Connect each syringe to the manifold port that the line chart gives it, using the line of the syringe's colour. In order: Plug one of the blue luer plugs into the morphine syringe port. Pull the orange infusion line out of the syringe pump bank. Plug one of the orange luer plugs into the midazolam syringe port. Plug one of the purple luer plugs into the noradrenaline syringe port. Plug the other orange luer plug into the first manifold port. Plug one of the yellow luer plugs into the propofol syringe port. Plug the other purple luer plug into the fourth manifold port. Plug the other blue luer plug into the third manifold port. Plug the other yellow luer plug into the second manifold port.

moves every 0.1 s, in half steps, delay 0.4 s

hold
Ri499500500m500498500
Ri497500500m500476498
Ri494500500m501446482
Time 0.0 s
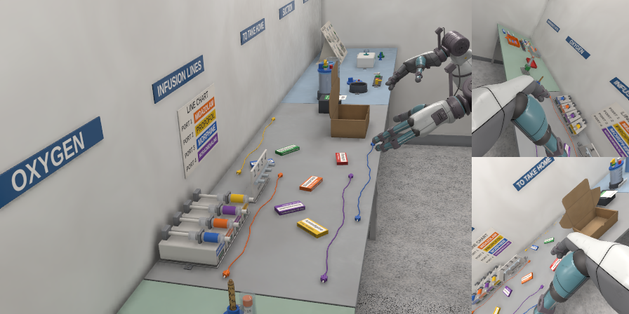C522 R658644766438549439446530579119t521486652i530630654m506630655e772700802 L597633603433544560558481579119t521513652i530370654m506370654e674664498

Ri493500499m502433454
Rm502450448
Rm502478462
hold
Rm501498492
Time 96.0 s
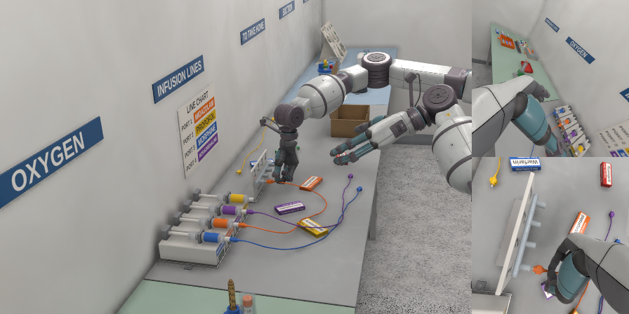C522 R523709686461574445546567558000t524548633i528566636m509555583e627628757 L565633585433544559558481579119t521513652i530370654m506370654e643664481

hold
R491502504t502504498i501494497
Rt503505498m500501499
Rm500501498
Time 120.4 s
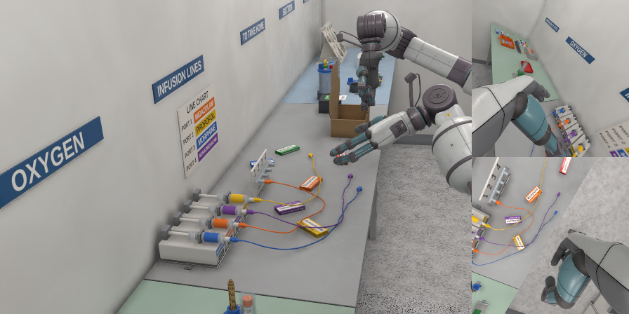C522 R593624651474551418525586545016t524533633i526583635m509555593e653606776 L565633585433544559558481579119t521513652i530370654m506370654e643665481

R530466495500498498500
R514482499
R504494499
hold
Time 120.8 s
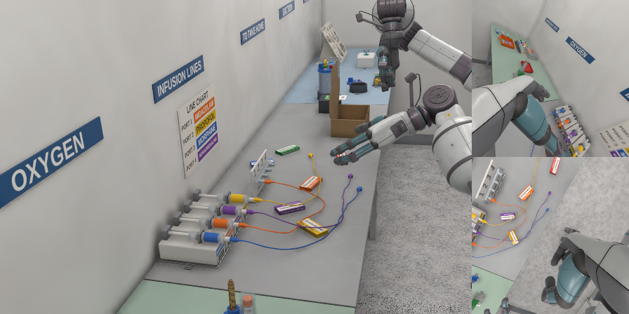C522 R608610649474551418525586545016t524533633i526583635m509555593e658597776 L565633585433544559558481579119t521513652i530370654m506370654e643665481

hold
hold
hold
hold
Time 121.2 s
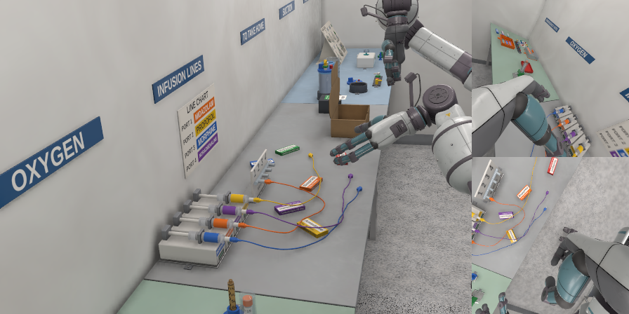C522 R610607648475551418526586545016t524533633i526583635m509555593e659595776 L565633585433544559558481579119t521513652i530370654m506370654e643665481

R500498500
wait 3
Lm500501500
Li497500500m500518500
Li494500500m500549485
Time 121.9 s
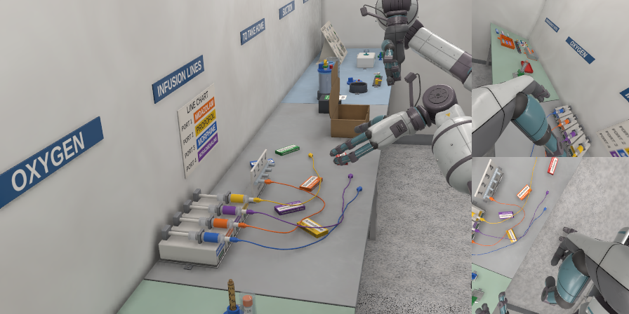C522 R610607648475551418526586545016t524533633i526583635m509555593e658595776 L565633585433544559558481579119t521513652i530370654m506370654e643664481

Li493500499m502567457
Li494500499m503554442
Lm503527455
Li499500500
Lm500502493
Lm500500498
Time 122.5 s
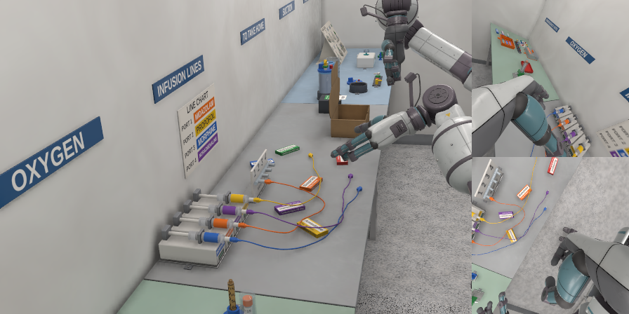C522 R610607648475551418526586545016t524533633i526583635m509555593e658595776 L565633585433544559558481579098t521514652i525371653m506419639e643665481

hold
B500498501
B499495502
B498491504
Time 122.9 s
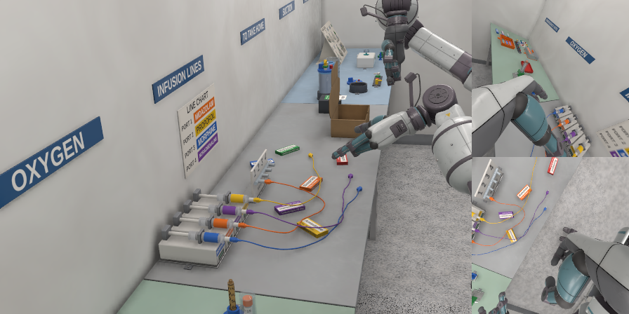C522 R610607648475551418526586545016t524533633i526583635m509555593e658595776 L565633585433544559558481579085t521514652i522371653m509446593e643664481

B498488506
B497484507
B496480508
B496477510
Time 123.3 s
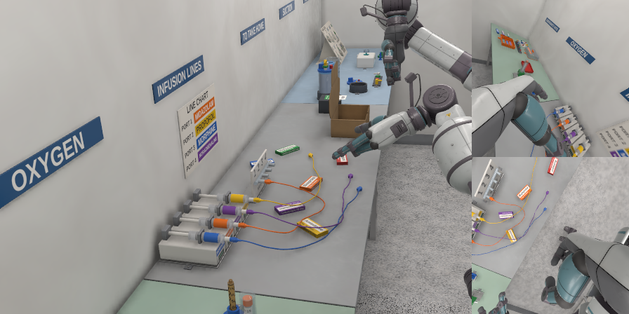C522 R610607649475551418526586545016t524533633i526583635m509555593e658595777 L566633585433544559558481580085t521514652i522371653m509446593e643664482

B496474512
B495471513
B495469514
B495467515
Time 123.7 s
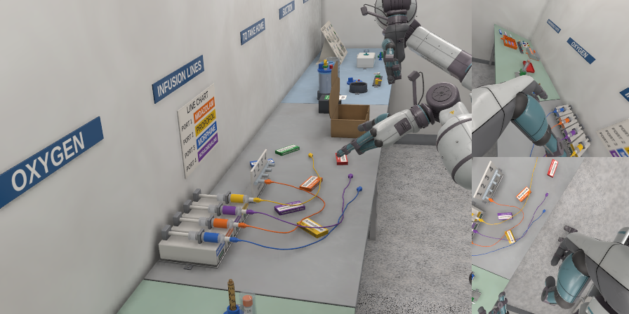C522 R612607653477551417525586546016t524533633i526583635m509555593e658595782 L569633588431544558556481581085t521514652i522371653m509446593e649664486

B494465515
B494464516
B494463517
B494462517
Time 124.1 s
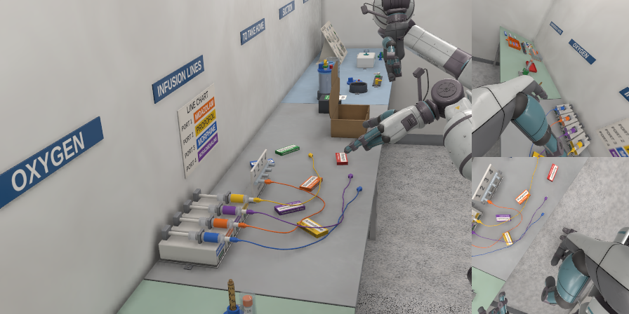C522 R615607660480551416523586546016t524533633i526583635m509555593e655595790 L574633594429544555553481583085t521514652i522371653m509446593e658665495

B493462517
B493462517
B494462517
B494463517
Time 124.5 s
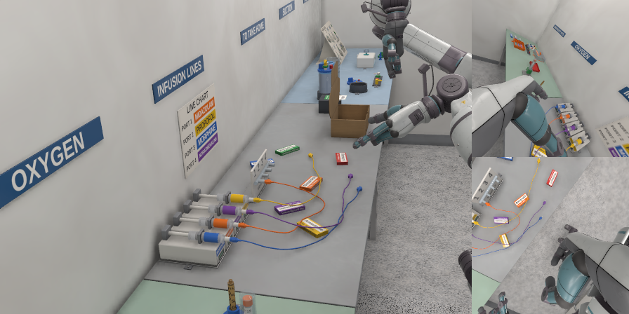C522 R619607671485551415520586548016t524533633i526583635m509555593e652595802 L582633603426544551548481586085t521514652i522371653m509446593e669664507

B494464516
B494466515
B495468514
B495470513
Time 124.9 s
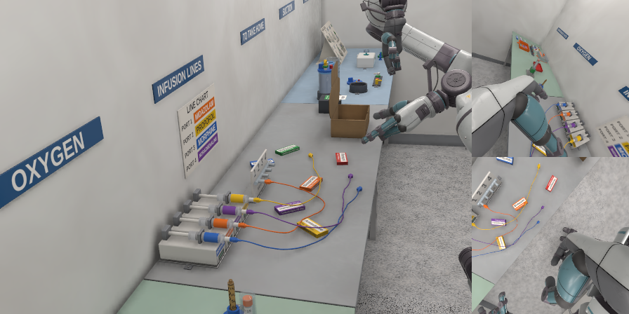C522 R622606681489551415518586549016t524533633i526583635m509555593e648595813 L588633611424544547544481588085t521514652i522371653m509446593e681664520

B495472512
B496475511
B497479510
B497482508
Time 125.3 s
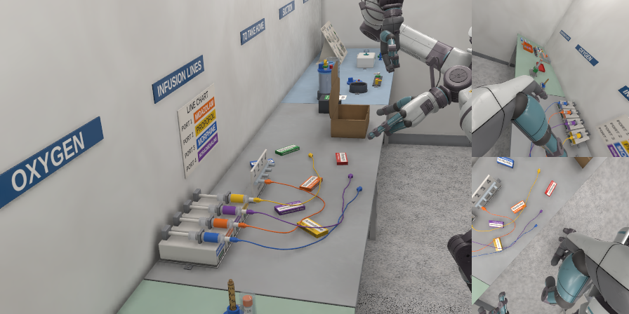C522 R624607690493551414515586549016t524533633i526583635m509555593e644595824 L594633619421544543539481590085t521514652i522371653m509446593e690665532

B497486506
B498489505
B499493504
B499497502
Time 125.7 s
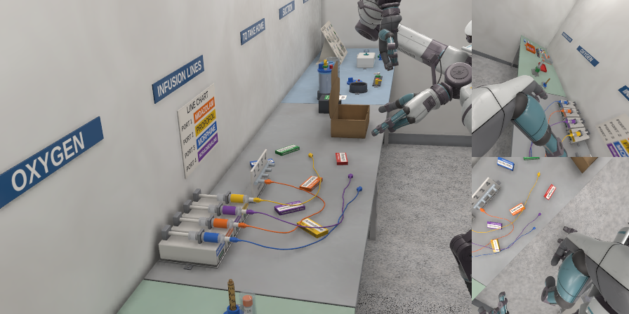C522 R625607697496551414514586550016t524533633i526583635m509555593e641595831 L597633625420544541536482591085t521514652i522371653m509446593e697665542

hold
hold
hold
hold
